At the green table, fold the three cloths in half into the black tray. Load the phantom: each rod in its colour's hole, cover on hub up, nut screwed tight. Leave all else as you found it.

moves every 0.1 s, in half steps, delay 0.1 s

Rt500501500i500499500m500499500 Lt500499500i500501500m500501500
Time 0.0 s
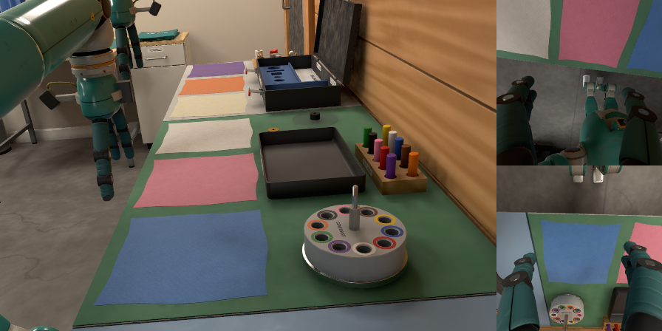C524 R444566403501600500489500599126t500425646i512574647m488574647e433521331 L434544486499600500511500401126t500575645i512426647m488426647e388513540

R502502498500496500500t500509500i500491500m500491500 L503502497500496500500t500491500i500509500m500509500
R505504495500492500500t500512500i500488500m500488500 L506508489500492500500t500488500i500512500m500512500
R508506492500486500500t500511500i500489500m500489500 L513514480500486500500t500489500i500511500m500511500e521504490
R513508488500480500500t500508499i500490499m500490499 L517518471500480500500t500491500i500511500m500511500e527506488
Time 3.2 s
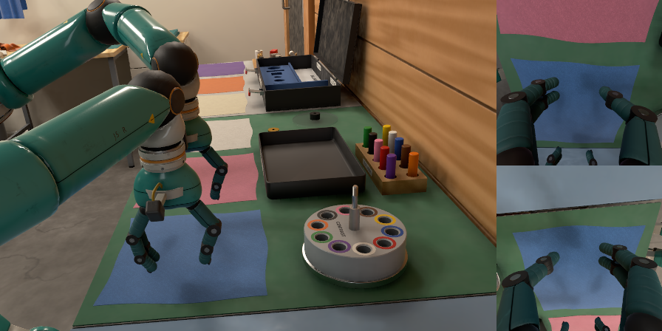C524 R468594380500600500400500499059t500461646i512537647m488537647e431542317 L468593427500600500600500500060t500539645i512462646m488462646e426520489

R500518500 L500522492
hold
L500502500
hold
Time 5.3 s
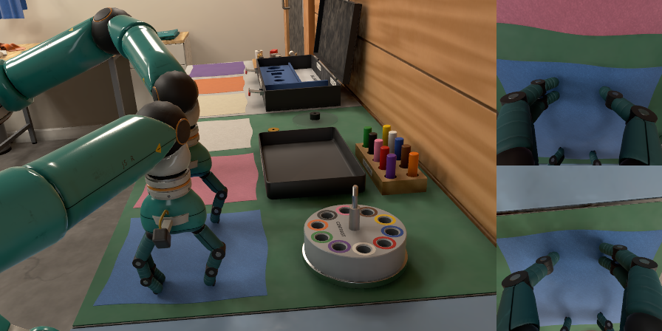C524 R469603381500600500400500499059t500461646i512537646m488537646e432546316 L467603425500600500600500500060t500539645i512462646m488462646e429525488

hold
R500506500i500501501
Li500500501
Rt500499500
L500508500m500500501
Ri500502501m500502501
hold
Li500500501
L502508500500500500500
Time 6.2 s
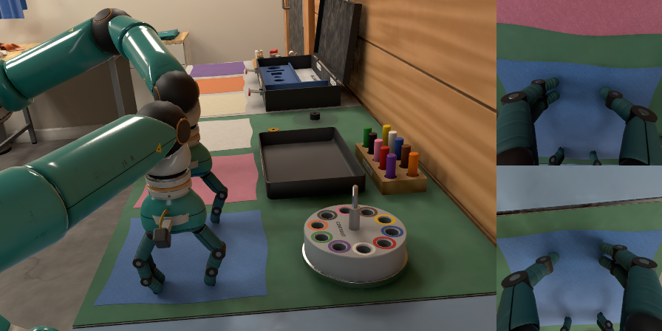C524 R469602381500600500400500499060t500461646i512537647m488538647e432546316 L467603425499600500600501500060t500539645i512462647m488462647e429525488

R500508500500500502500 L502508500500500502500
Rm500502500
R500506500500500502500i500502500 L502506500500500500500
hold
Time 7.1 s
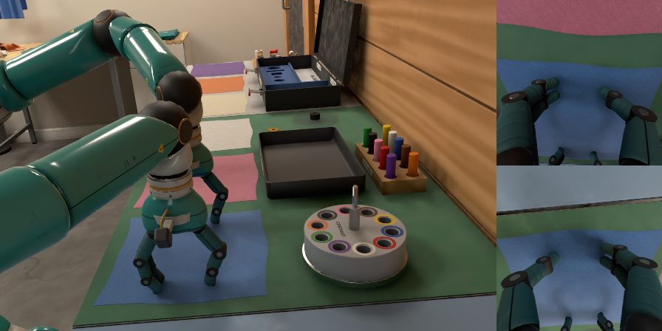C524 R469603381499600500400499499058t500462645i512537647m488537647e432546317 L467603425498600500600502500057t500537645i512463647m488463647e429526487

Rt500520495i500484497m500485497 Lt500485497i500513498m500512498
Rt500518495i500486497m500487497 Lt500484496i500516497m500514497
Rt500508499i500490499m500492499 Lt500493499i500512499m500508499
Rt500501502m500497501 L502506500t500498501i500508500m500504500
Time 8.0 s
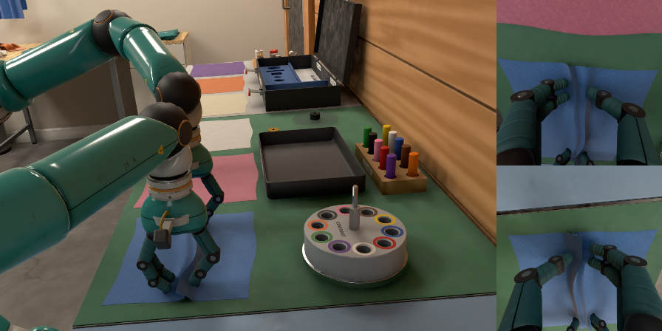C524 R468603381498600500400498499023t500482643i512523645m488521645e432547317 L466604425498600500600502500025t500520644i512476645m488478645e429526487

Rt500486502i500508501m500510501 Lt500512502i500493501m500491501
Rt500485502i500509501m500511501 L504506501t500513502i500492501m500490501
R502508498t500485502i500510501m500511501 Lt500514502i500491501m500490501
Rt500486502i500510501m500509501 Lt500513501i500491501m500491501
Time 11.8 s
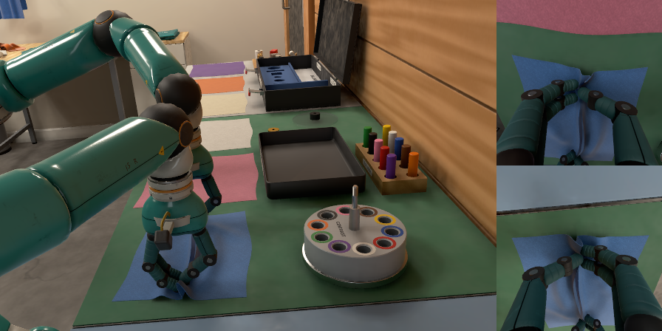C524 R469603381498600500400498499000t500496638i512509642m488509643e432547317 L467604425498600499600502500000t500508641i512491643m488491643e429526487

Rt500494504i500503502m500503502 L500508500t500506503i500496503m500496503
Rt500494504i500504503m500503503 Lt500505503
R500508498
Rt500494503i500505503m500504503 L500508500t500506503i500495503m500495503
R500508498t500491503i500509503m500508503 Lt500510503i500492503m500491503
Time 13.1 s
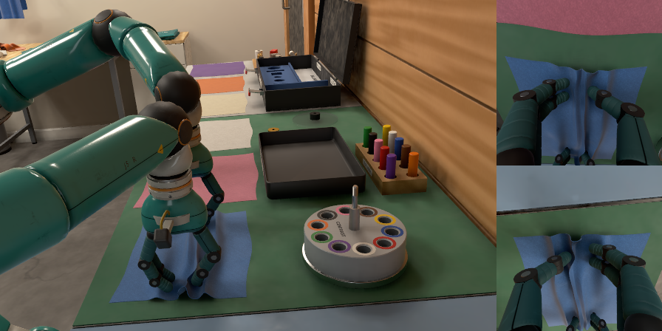C524 R469603381499600500400499499026t500479644i512522646m488522646e432547317 L467603425499600499600501500026t500521645i512478646m488477646e429526487

R500508500t500516494i500487496m500486496 L500508500t500484494i500514496m500515496
Rt500519492i500484495m500483494 Lt500481492i500515495m500516495
R502506498t500518492i500484495m500483494 L504506501t500482492i500516495m500518494
Rt500507498i500492499m500491498 Lt500492497i500508498m500510497
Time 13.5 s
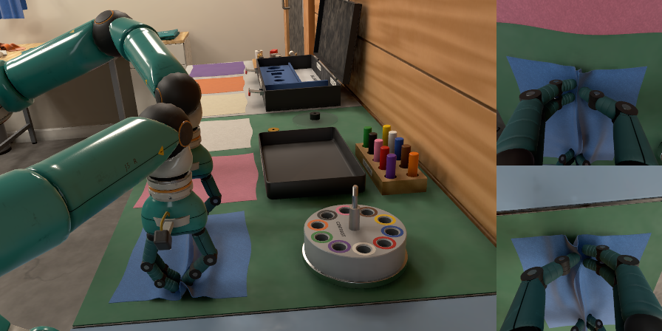C524 R469603381498600500400498499000t500495639i512509642m488510643e432547317 L467604425498600500600502500000t500505639i512490643m488490643e429526487

R500502500t500500502i500498501m500496501 L500502500t500498501i500504500m500503500
R500506500t500498503i500500501m500499501 L500504500t500501502i500502501m500500501
Rt500497503i500501501m500500501 L500506500t500503503i500500502m500499502
Rt500496503i500502502m500501501 Lt500504503i500499502m500498502
Rt500496503i500503502m500502502 L502508500t500504502i500498502
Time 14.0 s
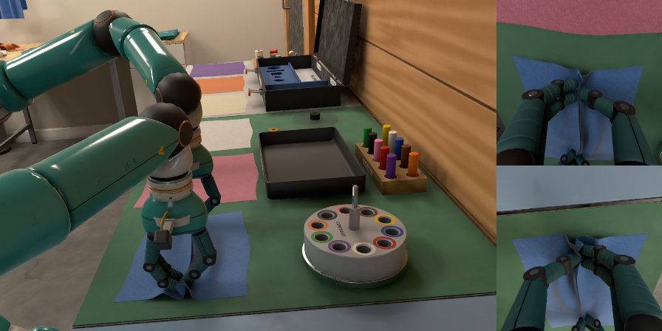C524 R469603381498600500400498499000t500492642i512508644m488509644e432547317 L467604425498600500600502500000t500508642i512491644m488491644e429526487

Rt500496502 Lt500504502
Rt500496502i500504502m500503502 L502508500i500497502m500497502
Rt500494502i500505502m500505502 Lt500506502i500496502m500495502
R500506500t500492502i500507502m500506502 Lt500508503i500494502m500493502
Rt500491502m500507502 L500508500t500508503i500494502
Rt500491503i500508503m500508503 L500506500t500509503i500493502m500492502
Rt500493503i500506502m500506502 Li500494503m500494503
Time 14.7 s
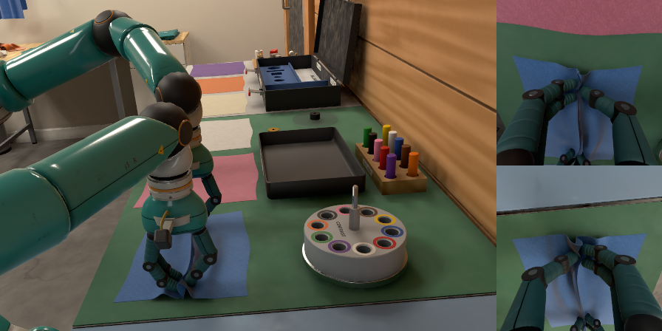C524 R469603381498600500400498499005t500489643i512511645m488511645e432547317 L467604425498600500600502500003t500510643i512489645m488489645e429526487

Rt500499501i500502501m500501501 Lt500508504
Rt500504499i500498499m500497499 Lt500505502i500496502m500496502
Rt500507497i500495498m500494498 Lt500498500i500501500m500501500
R500506498t500507498i500495499 Lt500493498i500504499m500504499
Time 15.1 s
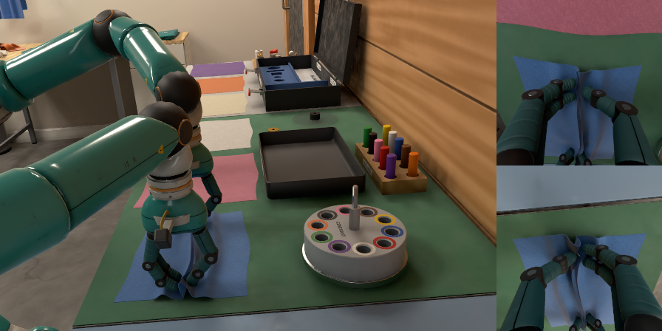C524 R469603381499600500400499499007t500488644i512512645m488512645e432547317 L467603425499600499600501500008t500513644i512487646m488487646e429526487

Rt500513494i500490496m500489496 L500508502t500486494i500510496m500511496
R502506498t500519489i500484493m500482492 Lt500477488i500518492m500518492
Rt500520488i500483492m500482492 L502506500t500477487i500520491m500520491
Rm500482492
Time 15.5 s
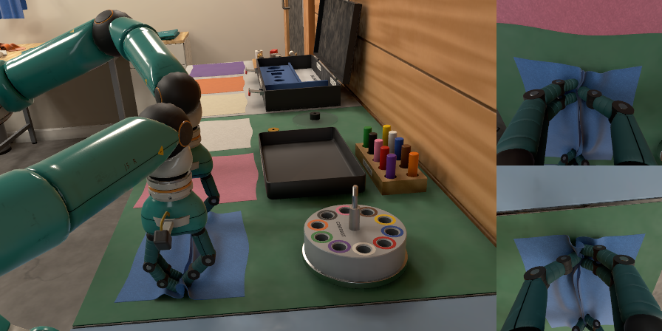C524 R468603381498600500400498499000t500494641i512508644m488508644e432547317 L467604425498600500600502500000t500506642i512491644m488491644e429526487

R502506500
L502506500t500480487m500518491
Ri500483492 Li500518491
Rt500519488
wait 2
R504502499 L502502500
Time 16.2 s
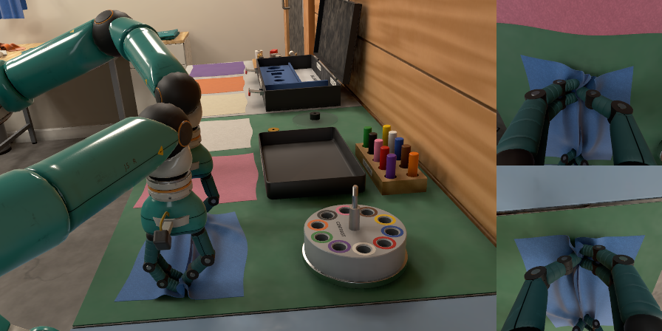C524 R468603381498600500400498499000t500495641i512508644m488507644e432547317 L467604425498600500600502500000t500505642i512492644m488492644e429526487

R504494499 L502494500
R502484500500500498500i500483492 L502484500
R500474500 L500474500m500518491
R500468500t500520488 L498468500500498498500
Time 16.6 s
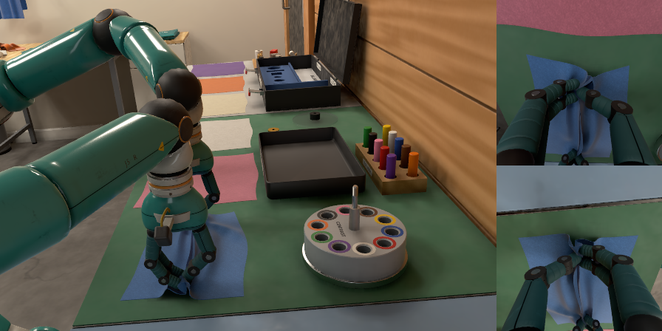C524 R469600381499600500400499499000t500495641i512507644m488507644e432546317 L467601425498600500600502500000t500505642i512493644m488492644e429525488

R500466500m500483491 L500466500
R498466500500500498500i500483492 L500466500
R498466500 L498466500502500500500
R498466500m500482491 L496466499
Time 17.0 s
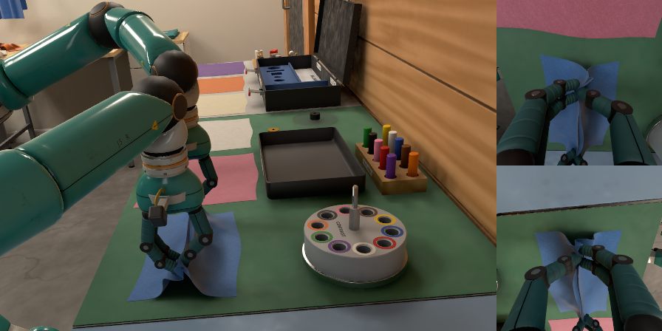C524 R468593381500600500400500499000t500495641i512507644m488507644e432543317 L467593425499600500600501501000t500505642i512493644m488492644e427521488

R498466500 L496466499500500498500
R496468501 L496468501
R494468501 L494468501
R494468501e496480501 L494466501
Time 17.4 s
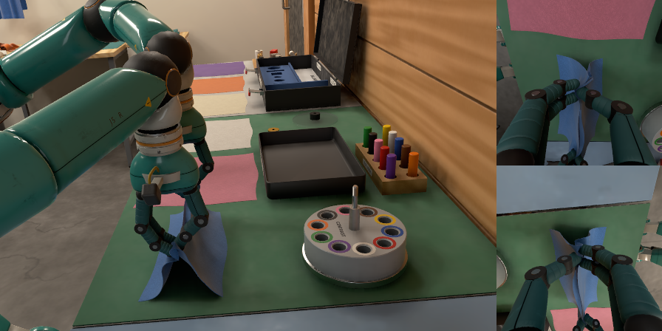C524 R468585381500600500400500499000t500495642i512507644m488506644e431540317 L466586425500600500600500501000t500505642i512493644m488492644e425518488

R494468499 L492468500
R492468500 L492468500
R492470500 L492468498
R492470498498500500500 L492466498
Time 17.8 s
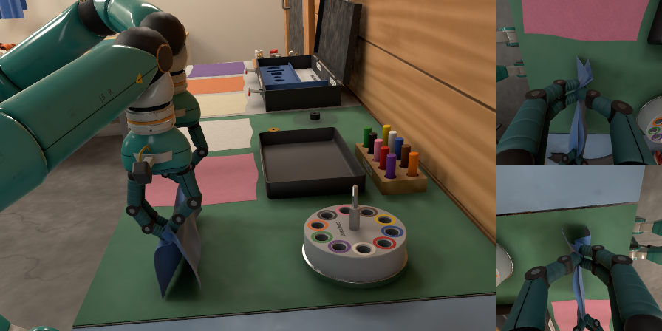C524 R466578381500600500400500499000t500495642i512507644m488506644e431537317 L464578425500600500600500501000t500505642i512493644m488492644e424514489

R492468500 L492468500
R492470500 L494470501
R494476501 L494474501
R496480499 L494480501
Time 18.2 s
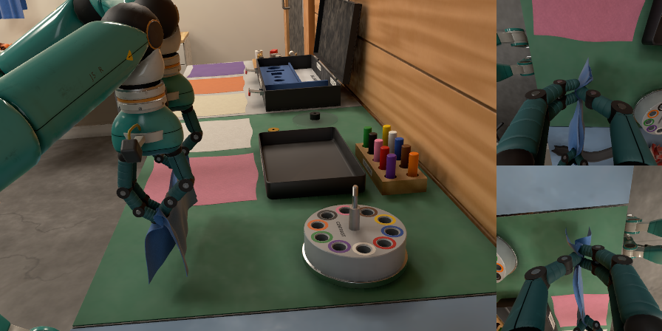C524 R464572381500600500400500499000t500495642i512507644m488506644e430534318 L462572425500600500600500501000t500505642i512493644m488492644e422512489

R498486500 L496486501
R498494500 L498492500
hold
R500500500
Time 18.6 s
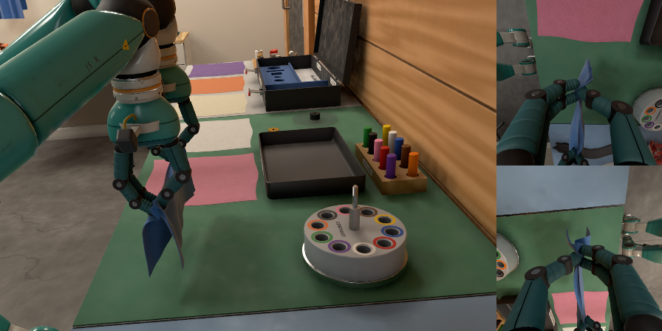C524 R464570381500600500400500499000t500495642i512507644m488506644e430534318 L462570425500600500600500501000t500505642i512493644m488492644e421511489

hold
hold
hold
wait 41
B504504500
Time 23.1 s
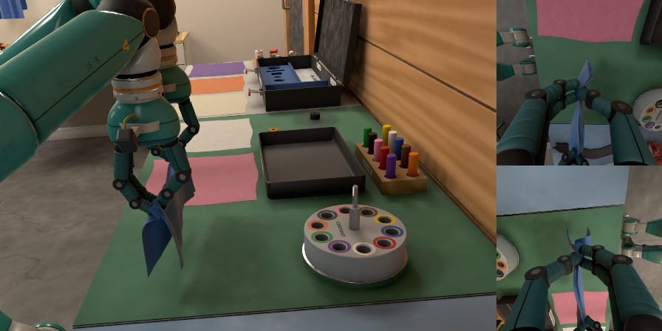C524 R464570381500600500400500499000t500495642i512507644m488506644e430534318 L462570425500600500600500501000t500505642i512493644m488492644e421511489

B511510500
B519516500
B525522501
B530527501
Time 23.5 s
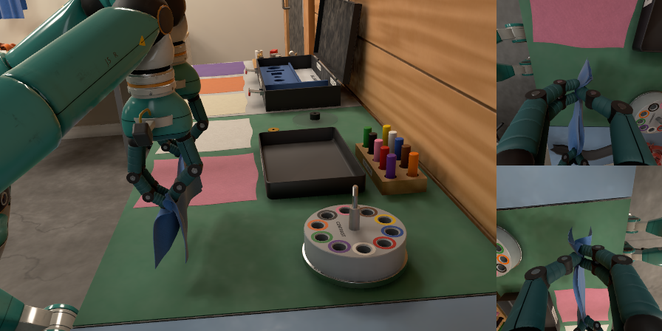C524 R469570386500600500400500499000t500495642i512507644m488506644e434534323 L467570431500600501600500501000t500505642i512493644m488492644e425511493

B534530501
B537532501
B538534501
B538534500
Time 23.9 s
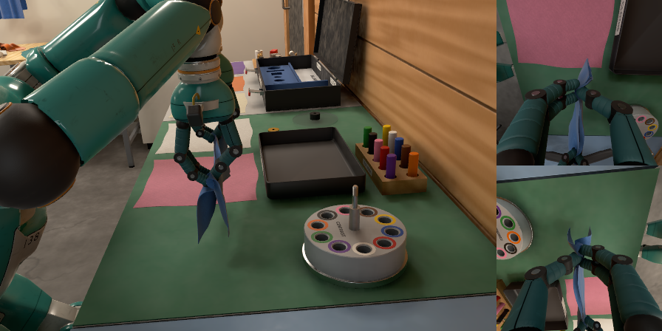C524 R485570404500600500400500499000t500495642i512507644m488506644e452534342 L483570449500600500600500501000t500505642i512493644m488492644e442511512

B537533500
B534530501
B530527501
B525522500
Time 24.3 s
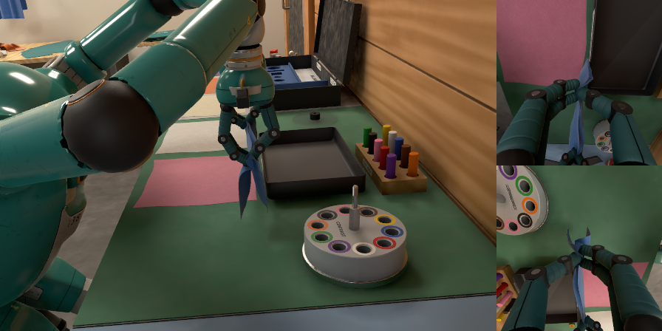C524 R499570420500600500400500499000t500495642i512507644m488506644e465534357 L497570465500600500600500502000t500505642i512493644m488492644e455511528

B519516500
B512510501
B505505500
hold
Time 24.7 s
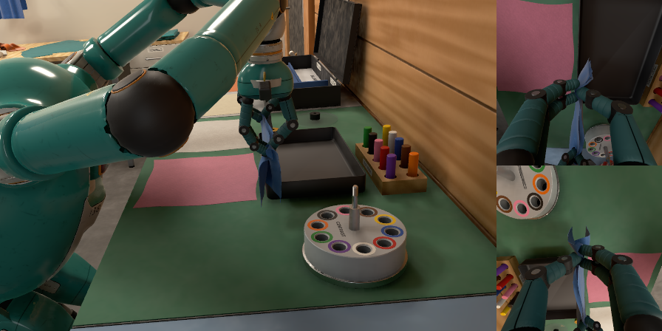C524 R504570426500600500400500499000t500495642i512507644m488506644e471534363 L502570471500600500600500502000t500505642i512493644m488492644e461511534

hold
hold
hold
hold
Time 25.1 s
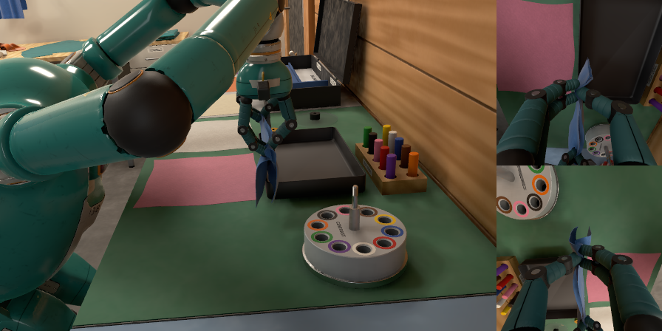C524 R504570425500600500400500499000t500495642i512507644m488506644e470534363 L501570470500600500600500502000t500505642i512493644m488492644e461511533

hold
hold
hold
hold
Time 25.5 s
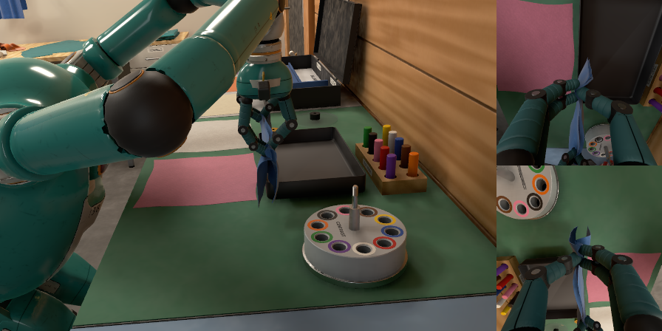C524 R504570425500600500400500499000t500495642i512507644m488506644e471534363 L501570470500600500600500502000t500505642i512493644m488492644e461511533

hold
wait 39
R496500509 L496500509
R491500521 L493502521
R488502534 L488502534
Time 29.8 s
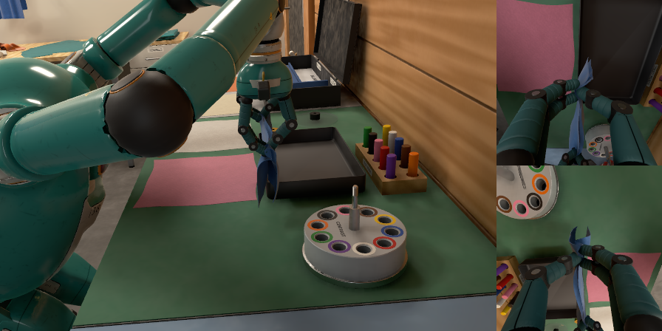C524 R503570427500600500400500499000t500495642i512507644m488506644e471534364 L501570472500600500600500501000t500505642i512493644m488492644e460511536

R484502544500498500500 L484504544500498500500
R483502551 L483504551
R479502557 L482504555
R479504557 L481504557e485512560
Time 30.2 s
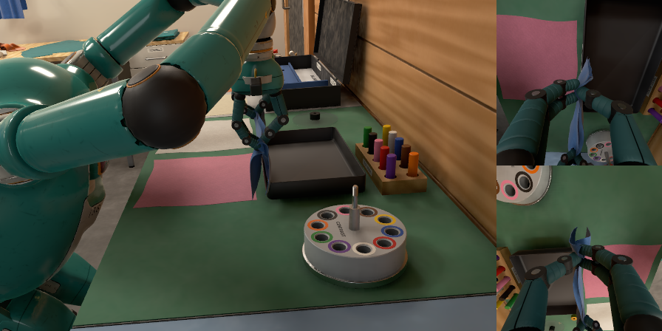C524 R500570437500600500400500498000t500495642i512507644m488506644e476533372 L498571482500600500600500502000t500505642i512493644m488492644e457510547

R479504557500498500500e518492541 L481504557e487518561
R479504557e517490545 L481504557500498500500
R479502557502498500500e517496545 L479506557
R481510551e515500542 L483512551
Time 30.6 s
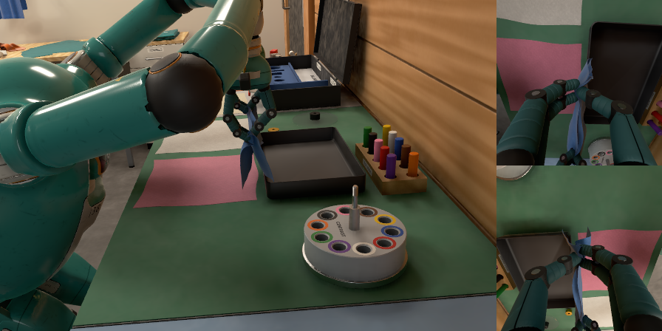C524 R495571450500600500400500497000t500495642i512507644m488506644e480532381 L493571494500600500600500503000t500505642i512493644m488492644e452513560

R486520544e513502536 L486520544
R496530526 L496530528
R508534510 L508534510
R520530502 L522528501
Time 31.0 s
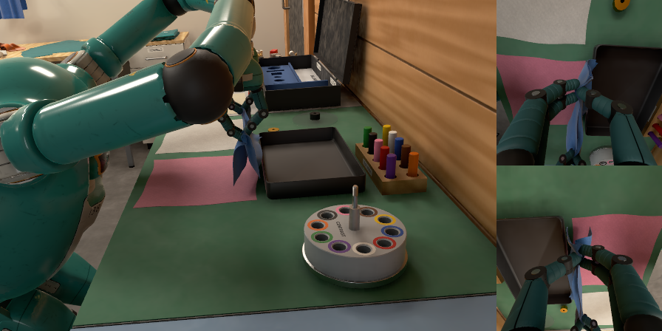C524 R493576458500600500400500497000t500495642i512507644m488506644e482534386 L491577503500600500600500503000t500505642i512493644m488492644e451516566

R529520500 L529520500
R533512501 L532514503500498500500
R534510501 L534510501
R534510501 L533508501
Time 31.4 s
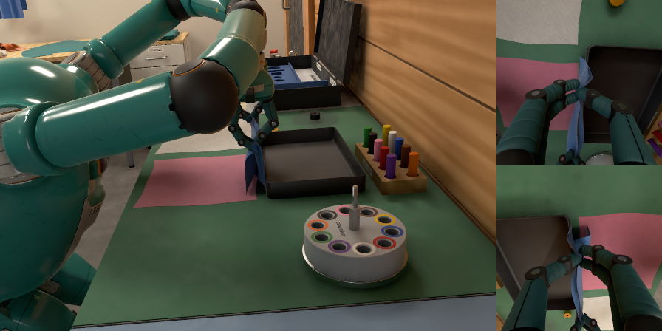C524 R500580458500600500400500497000t500495642i512507644m488506644e483537387 L498581503500600500600500504000t500505642i512493644m488492644e454518563

R533510501 L533508501
R533508501 L533508501
R533508501 L533510501
R531510501 L530510503
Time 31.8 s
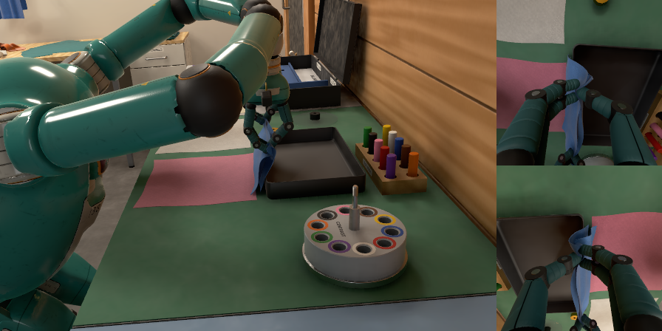C524 R507582458500600500400500496000t500495642i512507644m488506644e484539389 L505583503500600500600500504000t500505642i512493644m488492644e457521560

R528510502 L530508503
R528510502 L530508503
R530510503e502498511 L528510502
R528510502 L529510500
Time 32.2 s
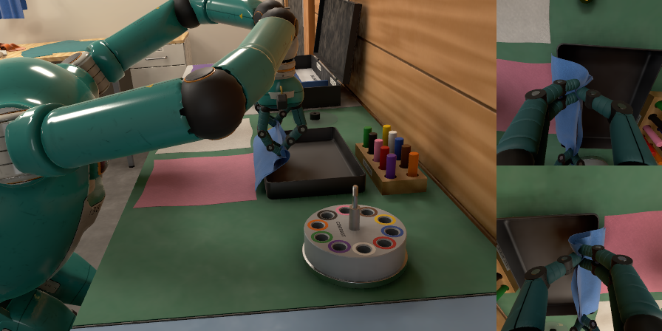C524 R513584458500600500400500496000t500495642i512507644m488506644e485540392 L512585503500600500600500504000t500505642i512493644m488492644e460523557

R528510502 L529510500
R529512500 L526512502
R527514500 L526514502
R524514501499500504500 L526514502499500504500
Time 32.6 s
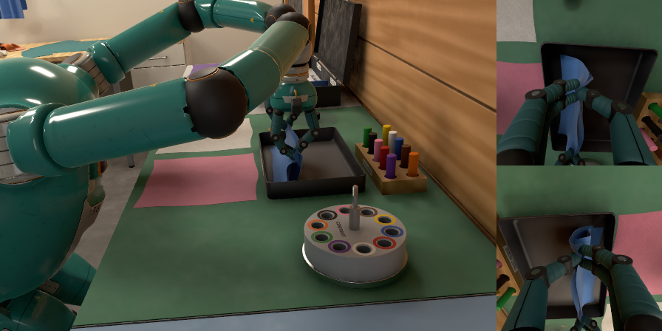C524 R519586459500600500400500496000t500495642i512507644m488506644e485541394 L517587503500600500600500504000t500505642i512493644m488492644e462525555

R522514501500500508500 L524514501500500508500
R522516501500500510500 L522514501500500508500
R522518501500500510500 L522516501500500508500
R520518502500500508500 L522516501500500510500
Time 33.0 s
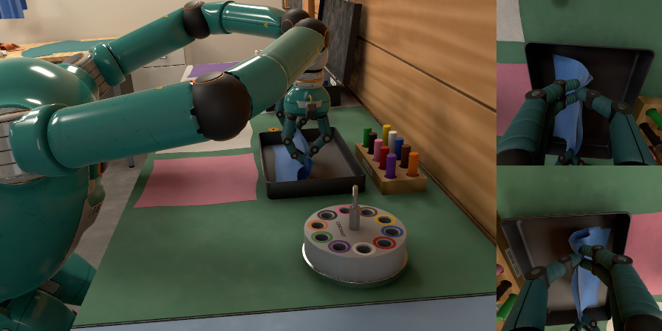C524 R525590459493600500400493496000t500495642i512507644m488506644e487544399 L523591504494600500600506504000t500505642i512493644m488492644e466530548

R520518502498500508500 L520518500500500510500
R520518500498500508500 L518518500500500508500
R518518500501500506500 L518520502
R516520501 L518518502500500502500
